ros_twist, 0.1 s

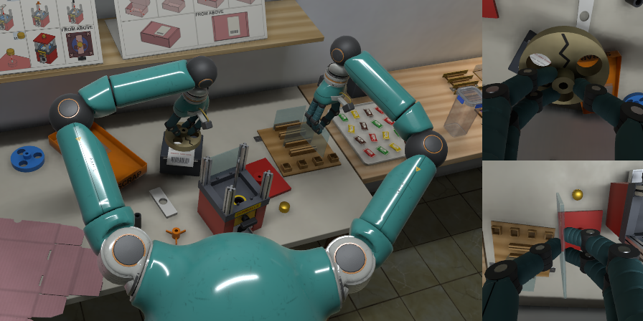R 535 -228 294, -3 6 -100, -52 85 7, 0, tips 0 -8 145, 12 7 146, -12 7 146. L 512 126 271, 23 13 -97, -51 86 -1, 12, tips 0 18 145, 12 -13 146, -12 -9 146. Base. Camera -631 142 1318, 70 -11 -70, -4 -99 12

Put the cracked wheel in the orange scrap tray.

right_twist: {linear: {x: 0.000, y: 0.000, z: 0.000}, angular: {x: 0.00, y: 0.00, z: 0.00}}
right_gripper: {position: 0.000}
right_thumb: {thumb_x: 0.000, thumb_y: 0.000, thumb_z: 0.000}
right_index: {index_x: 0.000, index_y: 0.000, index_z: 0.000}
right_middle: {middle_x: 0.000, middle_y: 0.000, middle_z: 0.000}
left_twist: {linear: {x: 0.088, y: 0.182, z: -0.125}, angular: {x: 0.00, y: 0.00, z: 0.00}}
left_gripper: {position: 0.000}
left_thumb: {thumb_x: 0.000, thumb_y: 0.000, thumb_z: 0.000}
left_index: {index_x: 0.000, index_y: 0.000, index_z: 0.000}
left_middle: {middle_x: 0.000, middle_y: 0.000, middle_z: 0.000}
cmd_vel: {linear: {x: 0.000, y: 0.000}, angular: {z: 0.00}}
